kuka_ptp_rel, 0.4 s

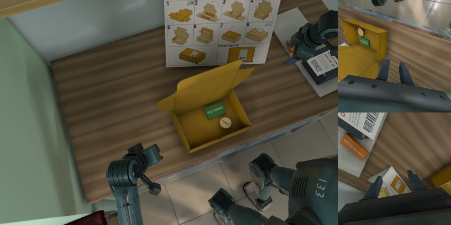R joints 85 70 -77 116 84 -90 11, 437 -317 975, 20 0 -98, -54 83 -11, 68. L joints 60 69 -48 102 101 -84 16, 461 295 984, 15 -45 -88, 29 87 -40, 26. Torso joints 367. Base. Camera 310 350 1793, 26 -21 -94, -63 -78 0

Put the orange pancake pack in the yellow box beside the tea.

R: PTP_REL {A1 -1.10, A2 4.56, A3 -0.86, A4 -16.11, A5 3.07, A6 -0.80, A7 -34.64}
L: PTP_REL {A1 -0.48, A2 0.10, A3 -0.16, A4 0.10, A5 -0.18, A6 0.55, A7 -0.21}
SET_torso({t1 4.0})
